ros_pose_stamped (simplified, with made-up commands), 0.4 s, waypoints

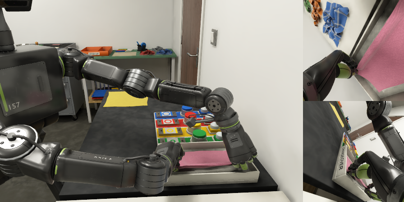R 557 175 46, 17 58 -80, -53 73 42, 0, tips 15 39 126, 25 50 126, 8 52 127, -10 43 56, -22 42 51. L 728 300 50, 19 60 -78, -53 73 43, 0, tips 15 -40 125, 24 -53 125, 7 -52 127, -10 -43 55, -22 -42 51. Base. Camera 807 -314 494, -52 76 -38, 83 56 -2
right_pose: {position: {x: 0.5573, y: 0.1749, z: 0.0455}, orientation: {x: -0.240, y: 0.917, z: 0.274, w: 0.164}}
right_gripper: {position: 0.0000}
right_thumb: {thumb_x: 0.0153, thumb_y: 0.0389, thumb_z: 0.1261}
right_index: {index_x: 0.0245, index_y: 0.0501, index_z: 0.1257}
right_middle: {middle_x: 0.0077, middle_y: 0.0517, middle_z: 0.1272}
right_ring: {ring_x: -0.0100, ring_y: 0.0430, ring_z: 0.0559}
right_little: {little_x: -0.0217, little_y: 0.0416, little_z: 0.0512}
left_pose: {position: {x: 0.7276, y: 0.2998, z: 0.0500}, orientation: {x: -0.234, y: 0.913, z: 0.283, w: 0.177}}
left_gripper: {position: 0.0000}
left_thumb: {thumb_x: 0.0153, thumb_y: -0.0402, thumb_z: 0.1253}
left_index: {index_x: 0.0242, index_y: -0.0527, index_z: 0.1255}
left_middle: {middle_x: 0.0068, middle_y: -0.0524, middle_z: 0.1267}
left_ring: {ring_x: -0.0100, ring_y: -0.0434, ring_z: 0.0554}
left_little: {little_x: -0.0217, little_y: -0.0416, little_z: 0.0510}
base: {forward: 0.0000, left: 0.0000, turn_left: 0.000}

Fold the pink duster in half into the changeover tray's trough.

right_pose: {position: {x: 0.5593, y: 0.1713, z: 0.0421}, orientation: {x: -0.237, y: 0.916, z: 0.278, w: 0.165}}
right_gripper: {position: 0.0006}
right_thumb: {thumb_x: 0.0159, thumb_y: 0.0550, thumb_z: 0.1211}
right_index: {index_x: 0.0224, index_y: 0.0439, index_z: 0.1239}
right_middle: {middle_x: 0.0061, middle_y: 0.0435, middle_z: 0.1231}
right_ring: {ring_x: -0.0099, ring_y: 0.0426, ring_z: 0.0558}
right_little: {little_x: -0.0214, little_y: 0.0415, little_z: 0.0512}
left_pose: {position: {x: 0.7297, y: 0.2961, z: 0.0467}, orientation: {x: -0.231, y: 0.912, z: 0.290, w: 0.178}}
left_thumb: {thumb_x: 0.0164, thumb_y: -0.0537, thumb_z: 0.1209}
left_index: {index_x: 0.0228, index_y: -0.0482, index_z: 0.1237}
left_middle: {middle_x: 0.0058, middle_y: -0.0448, middle_z: 0.1231}
left_ring: {ring_x: -0.0102, ring_y: -0.0437, ring_z: 0.0552}
left_little: {little_x: -0.0213, little_y: -0.0415, little_z: 0.0510}
base: {forward: 0.0001, left: -0.0001, turn_left: 0.000}
